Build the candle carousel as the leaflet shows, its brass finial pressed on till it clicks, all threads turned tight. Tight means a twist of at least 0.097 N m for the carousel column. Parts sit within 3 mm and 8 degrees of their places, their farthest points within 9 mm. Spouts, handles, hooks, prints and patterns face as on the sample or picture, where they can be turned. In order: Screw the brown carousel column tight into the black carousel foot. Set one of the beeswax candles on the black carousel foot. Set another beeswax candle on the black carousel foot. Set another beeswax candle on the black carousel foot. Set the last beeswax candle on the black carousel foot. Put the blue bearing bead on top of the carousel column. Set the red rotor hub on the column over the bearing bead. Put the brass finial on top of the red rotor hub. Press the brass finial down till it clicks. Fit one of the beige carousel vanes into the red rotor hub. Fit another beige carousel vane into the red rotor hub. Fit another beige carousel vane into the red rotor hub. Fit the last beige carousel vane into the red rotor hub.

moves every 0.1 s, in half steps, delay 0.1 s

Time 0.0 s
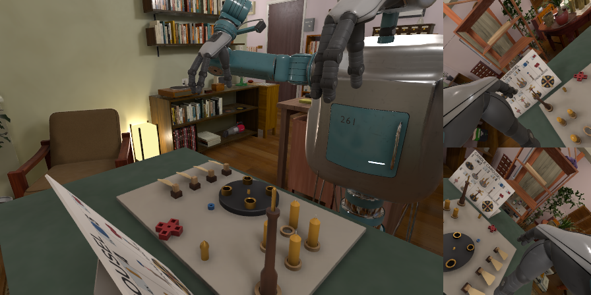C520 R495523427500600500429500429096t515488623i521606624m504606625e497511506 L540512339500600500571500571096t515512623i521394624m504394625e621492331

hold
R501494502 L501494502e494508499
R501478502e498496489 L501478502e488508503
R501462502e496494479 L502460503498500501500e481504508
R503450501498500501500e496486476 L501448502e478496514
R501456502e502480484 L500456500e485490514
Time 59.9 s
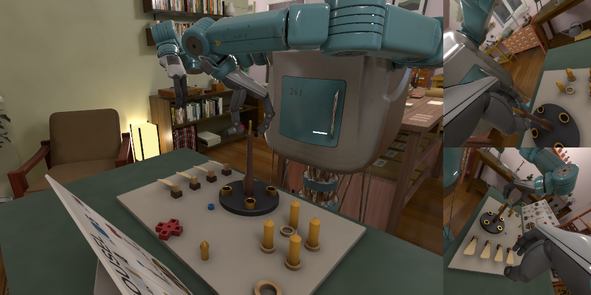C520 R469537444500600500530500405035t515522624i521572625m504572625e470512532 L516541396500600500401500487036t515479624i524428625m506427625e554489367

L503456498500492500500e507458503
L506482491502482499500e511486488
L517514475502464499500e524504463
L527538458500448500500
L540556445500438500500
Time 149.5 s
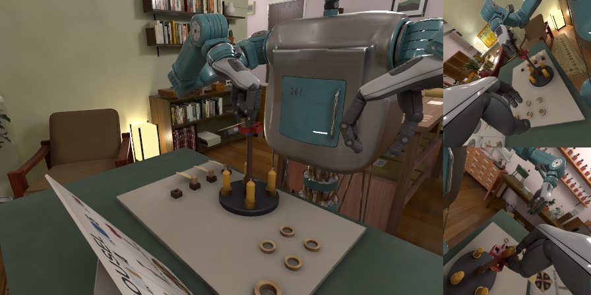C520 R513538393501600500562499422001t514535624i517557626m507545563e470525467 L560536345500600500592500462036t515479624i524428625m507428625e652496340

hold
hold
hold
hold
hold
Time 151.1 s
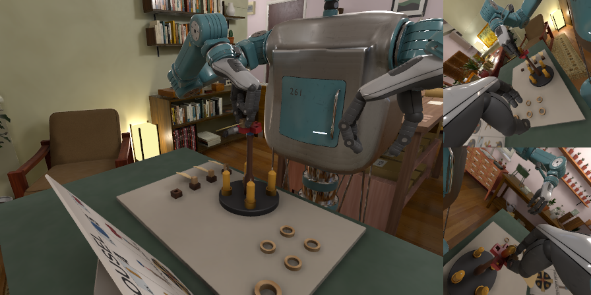C520 R512538393500600500562500422004t515533624i516558626m507545563e470524467 L560536345500600500592500462036t515479624i524428625m507428625e652496340

R498498501t500498500i500502500
R500486500t500494500i500508500m500500502
R500474500t500494500i499507499m500498504
R498472501t500496500m500497505
R497476502t500499500m500499506
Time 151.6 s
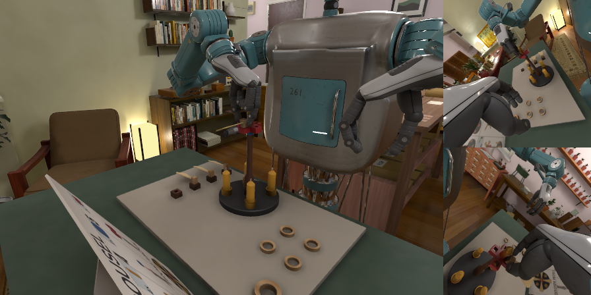C520 R512535393500600500562500422012t515527624i516566625m507544566e470522466 L560536345500600500592500462036t515479624i524428625m507428625e652496340

R497486502
Rm500500503
R500500500i500499500m500500502
Rm500500502
Rt500502500i500498500m499501503
Rt500504500i500496500
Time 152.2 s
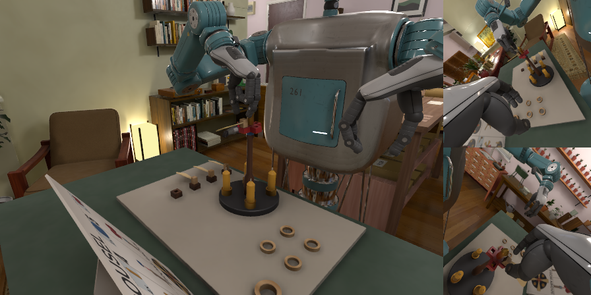C520 R512532393500600500562500422012t515527624i515566625m507543573e469521466 L560536345500600500592500462036t515479624i524428625m507428625e652496340

Rt500504500i500496500
Rt500504500i500496500
Rt500504500i500496500
Ri500496500
Rt500504500i501495500
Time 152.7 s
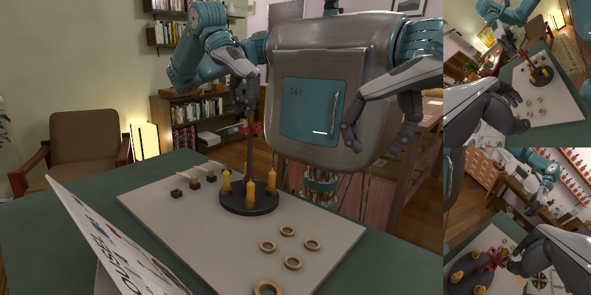C520 R512532393500600500562500422004t515533624i516560625m506543574e470521466 L560536345500600500592500462036t515479624i524428625m507428625e652496340

Rt500504500i501495500
Rt500504500i501495500
Rt500504500i500495500
Rt500504500i500495500
Rt499504500
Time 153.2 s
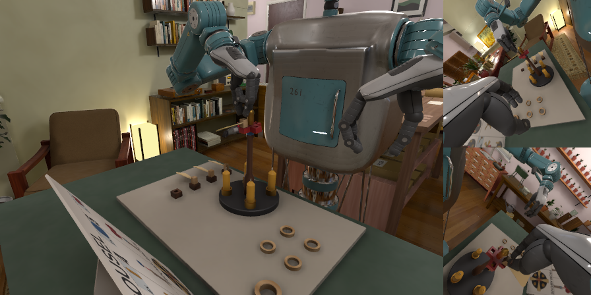C520 R512532393500600500562500422000t516539624i516553626m506544574e470521466 L560536345500600500592500462036t515479624i524428625m507428625e652496340

Rt499504500
Rt500504499i501494498
Rt501512496i502486495m500500498
Rt501505498i501493498m501500497
Rt501504499i501495499m501500497
Rt501503499i501497499m500500497
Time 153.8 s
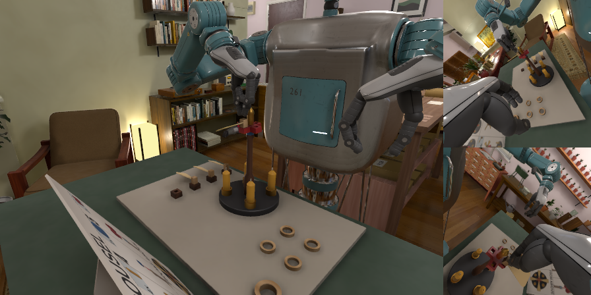C520 R512532393500600500562500422000t515540625i517550625m506544572e469521466 L560536345500600500592500462036t515479624i524428625m507428625e652496340

Rt501504498m500500497
Rt500504498
hold
Rm500500499
R500506500
R500512500
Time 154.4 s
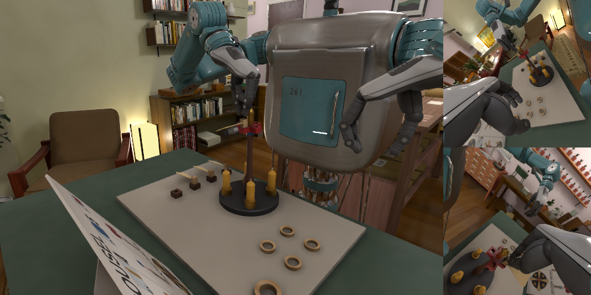C520 R512533393500600500562500422000t515540624i517551626m506544568e470521466 L560536345500600500592500462036t515479624i524428625m507428625e652496340

R501516502
R501518502
R499522503
R498528504t500504499i500498499
R498528504
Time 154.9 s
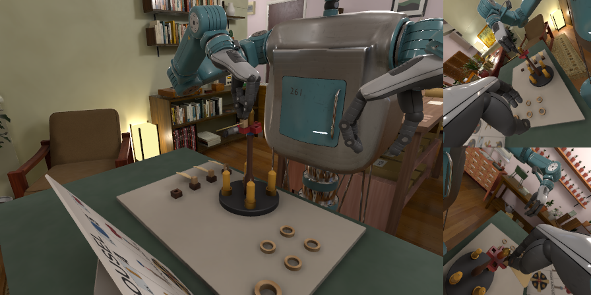C520 R512534393501600498562498422000t515539624i517550625m506544568e470523467 L560536345500600500592500462036t515479624i524428625m507428625e652496340

R498528504504500502500t501504499
Ri501499500
hold
R498526504t500504498
R498518504
R498506504t500503498i500500499
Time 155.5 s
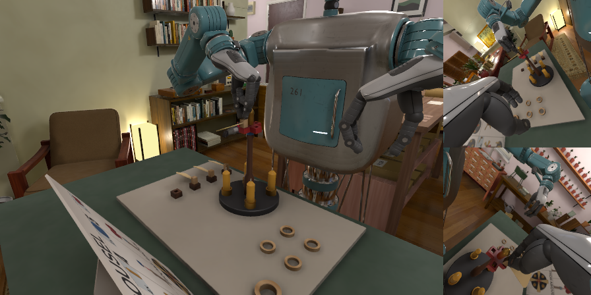C520 R512534393501600498562498422000t515538624i518549625m506544568e470523467 L560536345500600500592500462036t515479624i524428625m507428625e652496340

R498492501
R498482501i500499499
R500482500
hold
Rt500495501i500503501m500500506
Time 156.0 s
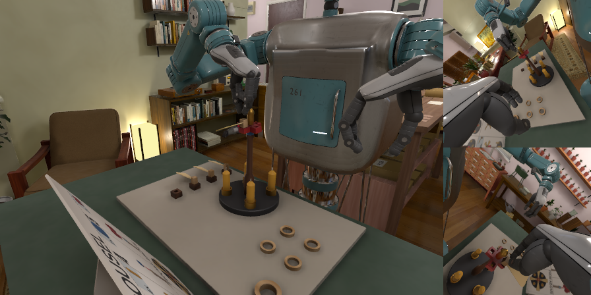C520 R512531393500600500562500422000t515539623i517551625m506544568e469520466 L560536345500600500592500462036t515479624i524428625m507428625e652496340

Rt500498501i500502501
Rt500494501i499507501
Rt500490500i498513500
Rt500486500i498516500
Rt500490500
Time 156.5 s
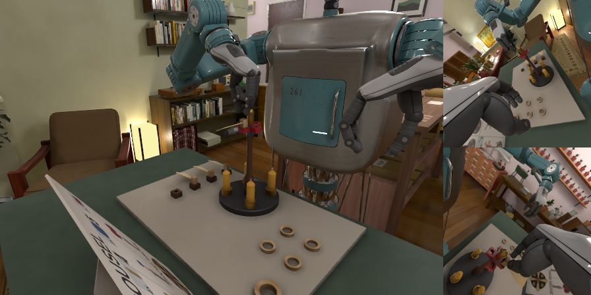C520 R512531393500600500562500422007t515531624i516561626m506544574e469520466 L560536345500600500592500462036t515479624i524428625m507428625e652496340

hold
hold
R500498500
R500486500t500500501
R500472500500498500500
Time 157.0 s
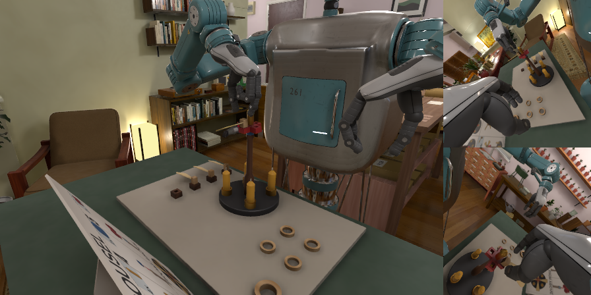C520 R512531393500600500562500422019t515523624i515570626m506544574e469520465 L560536345500600500592500462036t515479624i524428625m507428625e652496340

R498470501500492500500
R496476505500484500500t501501500
R489486517500466500500
R481492529501450502500
R477508541499440503500
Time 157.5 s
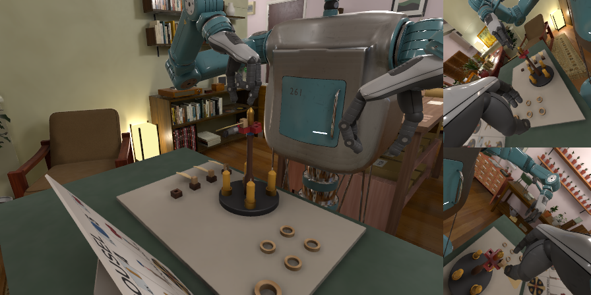C520 R510525396500600500576500435018t515524625i515570626m506544574e469517464 L560536345500600500592500462036t515479624i524428625m507428625e652496340

R478524550499436503500
R478544558499434503500e494518523
R479560559499432503500e487508535
R482574560501434502500e483502543
R486582559501438502500e484504542
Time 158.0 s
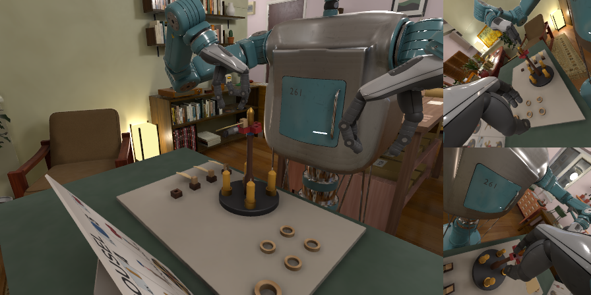C520 R505535410498600498599502489018t515524625i515570626m506544574e467519471 L560536345500600500592500462036t515479624i524428625m507428625e652496340

R489588555498444501500e491512537
R491590552498448501500e494514535
R494592549498450501500e497516528
R496592548499452503500e503526522
R497590543499454503500e502520518
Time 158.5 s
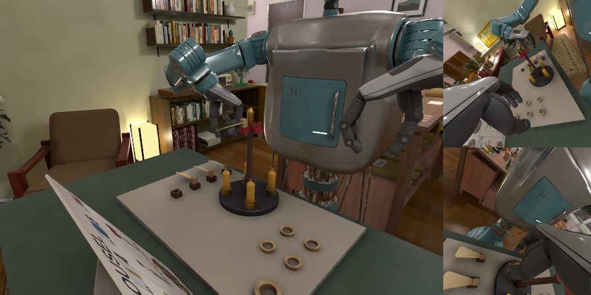C520 R502559425498600496592503538018t515524625i515570626m506544574e466524480 L560536345500600500592500462036t515479624i524428625m507428625e652496340

R498582537500458500500e500510512
R500564526500468500500e502510506
R502544518500476500500
R501526509498484501500
R501512504498490501500
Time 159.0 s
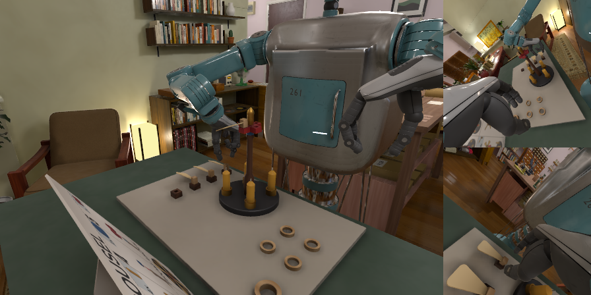C520 R503577432499600495576504565018t515524625i515570626m506544574e466527482 L560536345500600500592500462036t515479624i524428625m507428625e652496340

R499506503500494500500
hold
R500502500
hold
hold
hold
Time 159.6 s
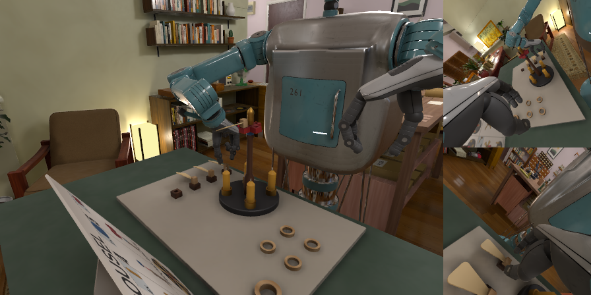C520 R502578433499600495574504567018t515524625i515570626m506544574e467528482 L560536345500600500592500462036t515479624i524428625m507428625e652496340

R500512500
R499524498502498499500
R501526497
R501518497500500500500
R500510500
